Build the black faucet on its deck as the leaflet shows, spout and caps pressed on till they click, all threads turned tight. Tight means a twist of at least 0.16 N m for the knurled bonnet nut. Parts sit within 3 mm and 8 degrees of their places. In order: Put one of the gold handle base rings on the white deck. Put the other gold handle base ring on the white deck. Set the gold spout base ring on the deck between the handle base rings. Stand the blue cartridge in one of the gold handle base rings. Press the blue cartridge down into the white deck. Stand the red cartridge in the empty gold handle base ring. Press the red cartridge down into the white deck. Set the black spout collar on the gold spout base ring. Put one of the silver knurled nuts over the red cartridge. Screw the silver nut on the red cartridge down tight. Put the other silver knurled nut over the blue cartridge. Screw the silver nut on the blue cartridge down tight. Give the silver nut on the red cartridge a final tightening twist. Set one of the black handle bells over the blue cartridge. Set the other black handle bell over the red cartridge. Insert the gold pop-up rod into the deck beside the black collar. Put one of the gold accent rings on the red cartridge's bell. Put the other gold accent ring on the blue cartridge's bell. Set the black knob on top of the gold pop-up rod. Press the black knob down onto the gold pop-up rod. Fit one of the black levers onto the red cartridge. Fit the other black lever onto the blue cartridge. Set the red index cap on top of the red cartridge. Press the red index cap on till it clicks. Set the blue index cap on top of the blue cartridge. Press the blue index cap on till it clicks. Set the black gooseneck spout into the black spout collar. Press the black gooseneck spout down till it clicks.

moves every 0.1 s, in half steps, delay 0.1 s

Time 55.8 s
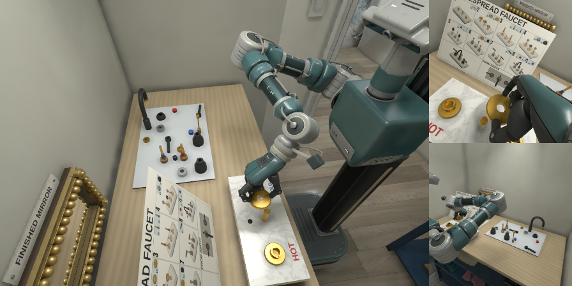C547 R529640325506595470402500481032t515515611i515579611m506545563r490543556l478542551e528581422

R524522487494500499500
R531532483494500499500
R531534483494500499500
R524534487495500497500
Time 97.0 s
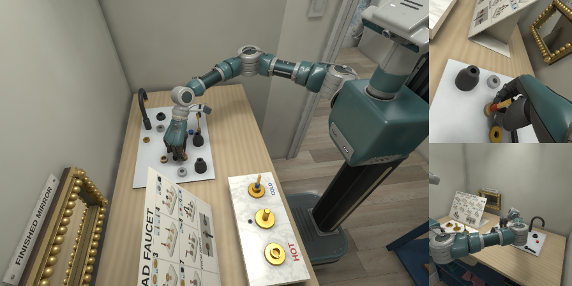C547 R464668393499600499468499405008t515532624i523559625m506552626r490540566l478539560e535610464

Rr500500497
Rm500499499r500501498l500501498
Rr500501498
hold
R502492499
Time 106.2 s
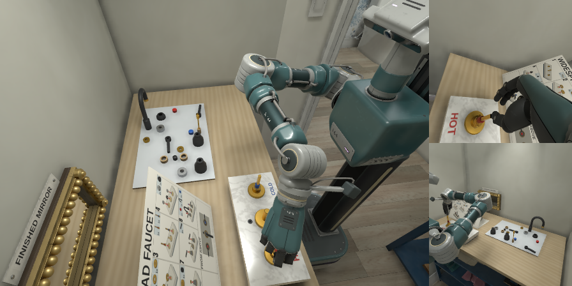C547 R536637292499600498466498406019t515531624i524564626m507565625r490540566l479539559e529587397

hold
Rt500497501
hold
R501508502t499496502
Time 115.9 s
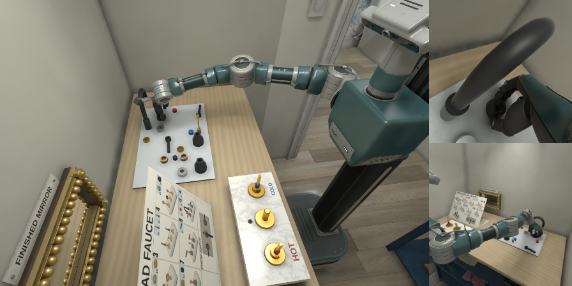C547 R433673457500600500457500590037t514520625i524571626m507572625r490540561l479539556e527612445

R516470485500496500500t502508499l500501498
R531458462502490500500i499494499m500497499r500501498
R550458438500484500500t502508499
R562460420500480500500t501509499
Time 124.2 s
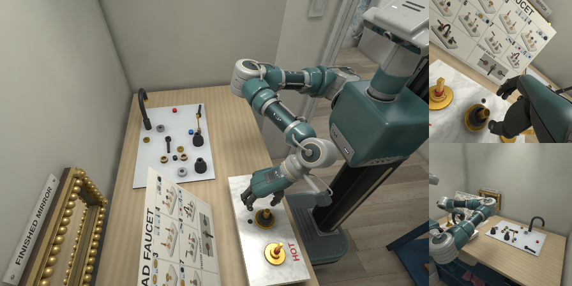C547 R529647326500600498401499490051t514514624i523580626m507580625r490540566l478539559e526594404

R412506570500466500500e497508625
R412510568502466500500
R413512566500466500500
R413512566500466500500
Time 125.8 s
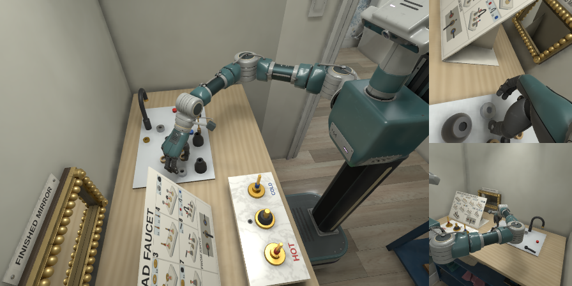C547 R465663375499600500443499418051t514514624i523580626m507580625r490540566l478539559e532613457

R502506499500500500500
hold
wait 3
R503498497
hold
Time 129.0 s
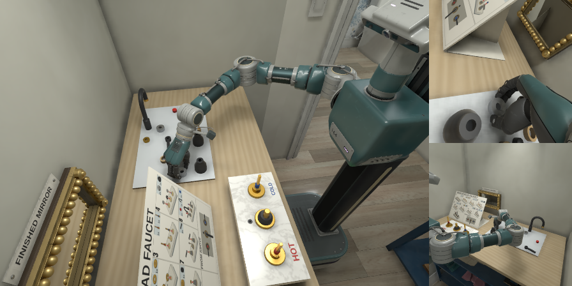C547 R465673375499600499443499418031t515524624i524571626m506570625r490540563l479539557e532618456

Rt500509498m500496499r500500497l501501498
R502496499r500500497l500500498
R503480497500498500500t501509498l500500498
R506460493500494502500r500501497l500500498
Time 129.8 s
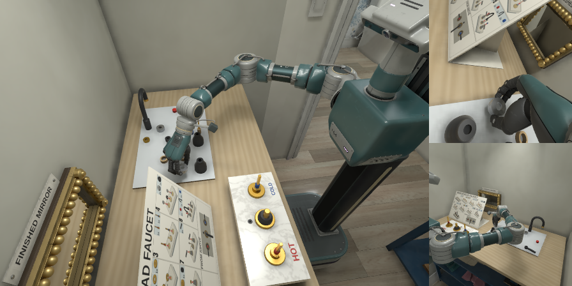C547 R468662372499600498449498414030t515525624i524570625m506569625r490541557l478541552e531614456

R564440429500480500500m500494499r500501499e488468473
R567450425500478500500r500501499e487476468
R570460422500478500500r500502499e485482459
R570462420500478500500e485480458
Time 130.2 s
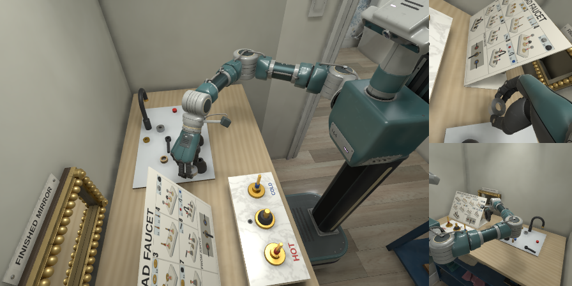C547 R479650358499600499462498407030t515525624i524570625m506569625r490542556l478542551e529607451

R573468418500480498500
R573470418500480500500
R573474417500480500500
R573472418500478500500
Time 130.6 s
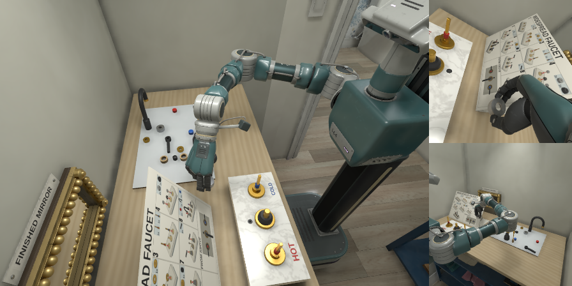C547 R494643341499600499476499403030t515525624i524570625m506569626r490543556l478542551e526603441

R573474418500478500500e490480436
R573474418500480500500
R573474418500480500500
R573476417500480500500
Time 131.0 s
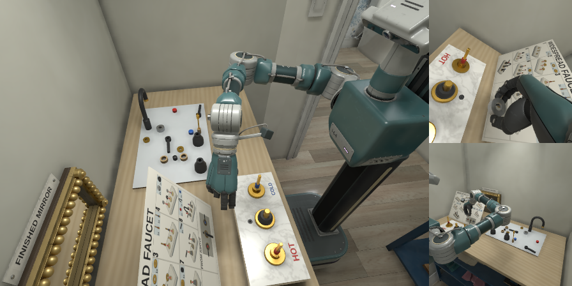C547 R508637325499600499491499400030t515525624i524570625m506569626r490543556l478542551e524599428

R573478417500478500500
R573480417500478500500e505488417
R570484420500480500500e509488418
R564492427500482500500e512490425
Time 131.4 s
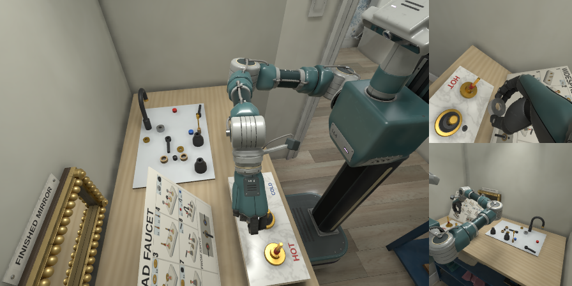C547 R522633308499600499507499400030t515525624i524570625m506569626r490543556l478542551e524597412

R550504444498486500500e511490445
R533512465498490500500e509486469
R516510485
hold
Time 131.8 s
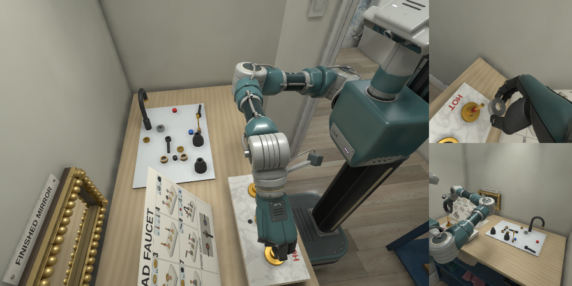C547 R533633296500600499517499401030t515525624i524570625m506569626r490543556l478542551e527594400

hold
hold
hold
hold
R501500502
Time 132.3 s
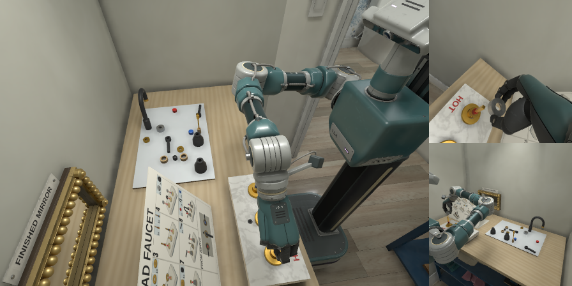C547 R533634295500600499517499402030t515525624i524570625m506569626r490543556l478542551e527594400

hold
hold
hold
R512506503500500502500
R519514505
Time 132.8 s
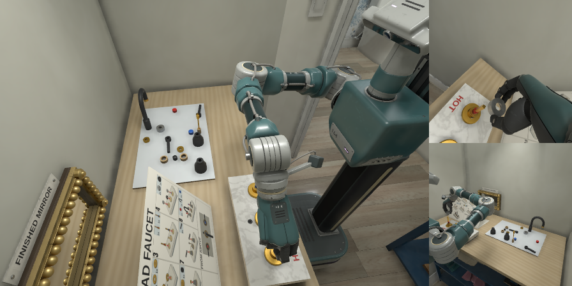C547 R533634295500600499517499402030t515525624i524570625m506569626r490543556l478542551e527594400

R523522505498500501500
R521524505
R514526503
R506526501
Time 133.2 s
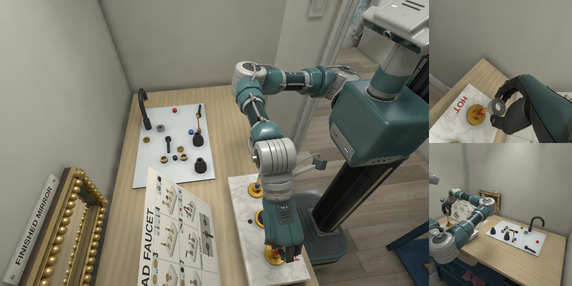C547 R537638296499600498517498402030t515525624i524570625m506569626r490543556l478542551e526595402

R504532501
R504536501
R502542500e497518503
R502546500e497520503
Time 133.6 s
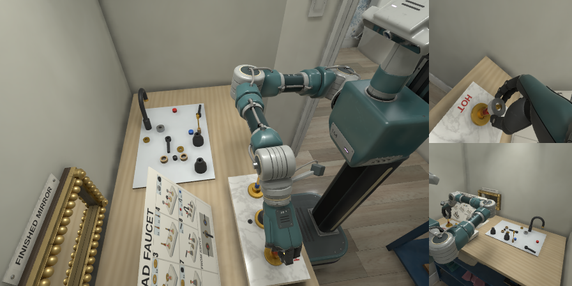C547 R538644297499600498517498402030t515525624i524570625m506569626r490543556l478542551e525598402

R502542500e497522503
R502536500e498522501
R502524499e499518498
R502518499e500512502
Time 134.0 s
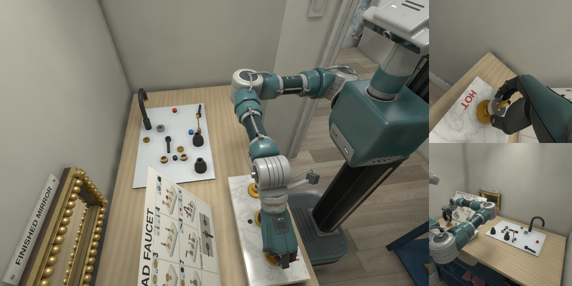C547 R537653297499600498517498402030t515525624i524570625m506569626r490543556l478542551e525602402

R502508500e500504502
Re500502502
hold
hold
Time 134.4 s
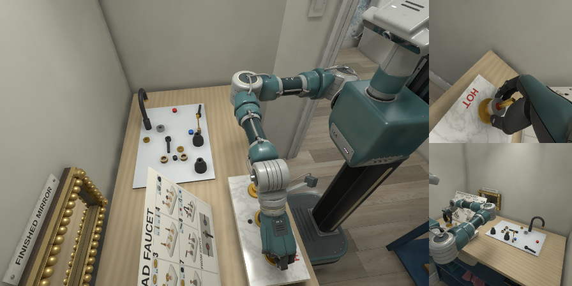C547 R537655297499600498517498402030t515525624i524570625m506569626r490543556l478542551e525603402

R502502500
R502506500
R502510500
R502510500
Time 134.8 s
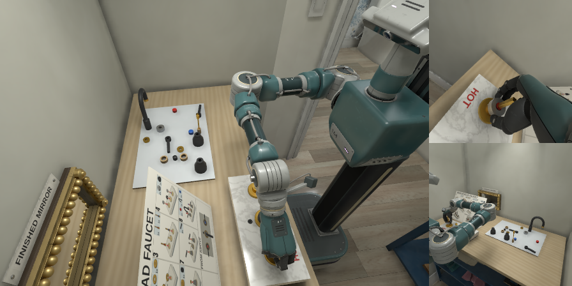C547 R537656297499600498517498402030t515525624i524570625m506569626r490543556l478542551e525604402

hold
hold
R502502500500530500500
R502502500500560500500e501476502
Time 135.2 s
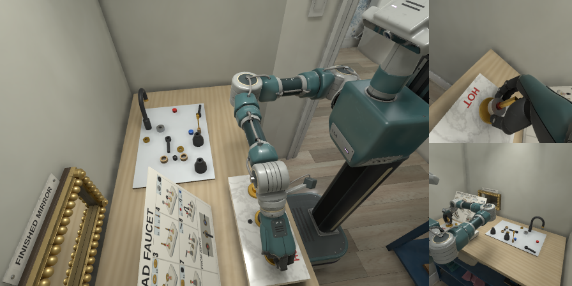C547 R537657297499600498516498401030t515525624i524570625m506569626r490543556l478542551e525605402

R502502500498580500500e499518498
R502502500498590500500e500550484
R500500500498600500500
R500500498498602500500
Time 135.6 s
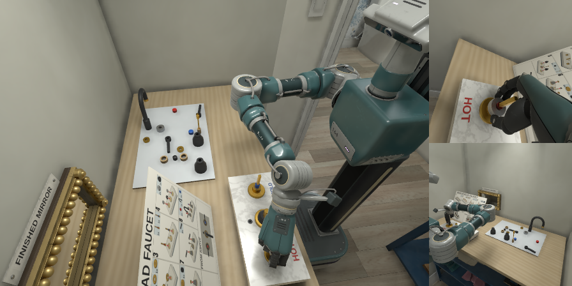C547 R538657297499600498460497408030t515525624i524570625m506569626r490543556l478542551e525606401

R500500498498602500500
R500500498498602500500e529492419
R499500498500604500500
R498500500500602498500e541490415
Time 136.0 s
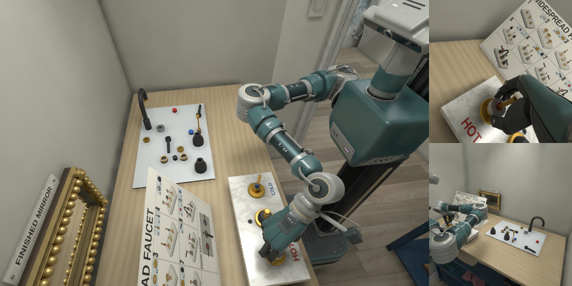C547 R538657297499600497410497457030t514524625i524569625m506568626r490543556l478542551e529606388

R500498500500584500500
R500498500500548500500
Rt503513497i499497499m500496498
hold
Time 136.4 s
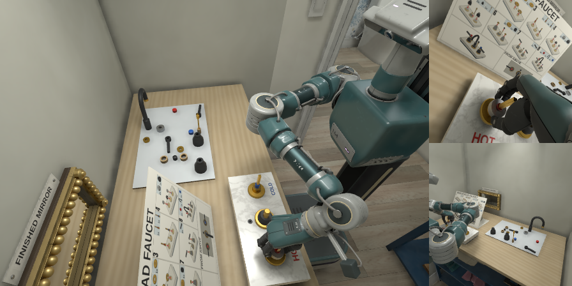C547 R538657297499600497400499503030t513523625i524568625m506568625r490543556l478542551e535606375

hold
Rt502507499i500498500m500498499
R500500500t500501500i500499500m500499500
Rt500499500i500501500m500501500
R500500500t500499500i500502500m500502500
Rt500499500i500503500m500503500
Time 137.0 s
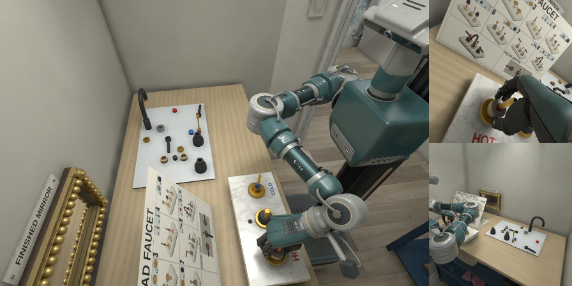C547 R538657297499600497400499503032t513521625i524569625m506568625r490543556l478542551e535606375

Rt500498500i500503500m500503500
Rt500496500i500503500m500504500
Rt501496500
Rt501499500m500503500r500499502l500499501
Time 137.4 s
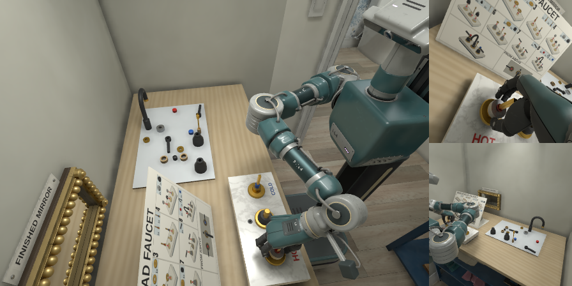C547 R537658297499600497400499503038t513519625i524572625m506572625r490543556l478542551e535606375

Rt501501500i500501500r500498504l500498504
R501500502500480502500t501502500r500496505l501497504
R501500502501438502500r500498506l501499505e474486547
R501500502501402502500t501501500r500500504
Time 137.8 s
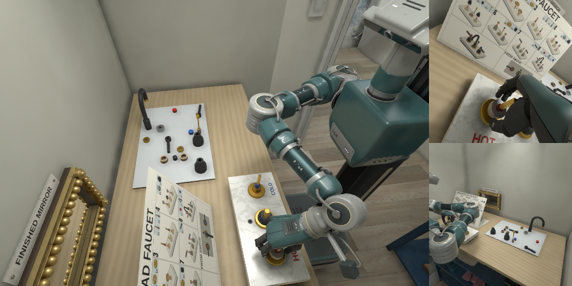C547 R537658296498600497400498499041t514518625i524574625m506575625r490541559l478540554e535606376

R501498504501386502500r500501503l500500503
R501500502502384500500r500500502e463506596
R502500500501386502500r500500502l500500502
R504500501501392502500r500500502e482506568
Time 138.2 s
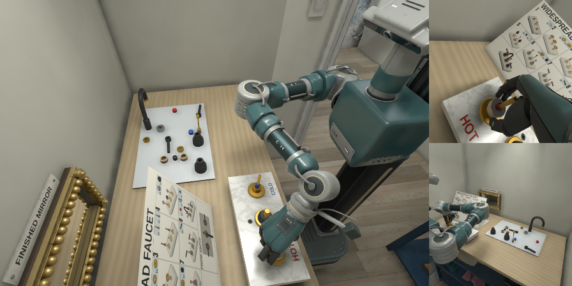C547 R537658297499600498427498432041t514519625i524574625m506575625r490541564l478539558e527605392

R504498501500404500500l501500501e488498551
R500496500500414500500
R500496498500416500500
R502502499500416500500
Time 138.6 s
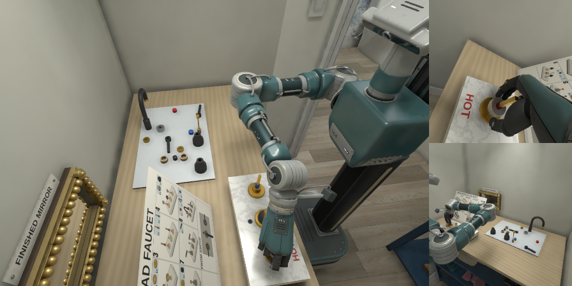C547 R537657297498600498487498401041t514519625i524574625m506575625r490541566l479539559e525605402

R500500498500418502500e502536482
R502498499500412502500
R502496499501406502500
R502500500501398502500e524518425
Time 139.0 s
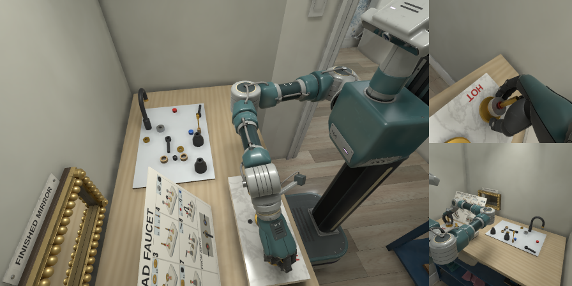C547 R537657297498600498544499410041t514519625i524574625m506575625r490541566l479539559e525612399

R502500500501390502500e535492403
R504498499500406502500
R504500499500446502500
hold
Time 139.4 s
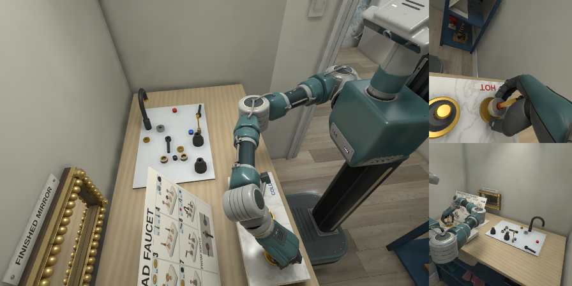C547 R537657297499600497592500460041t514519625i524574625m506575625r490541566l479539559e531614382

hold
hold
hold
Rt501503500i500498500m500498500
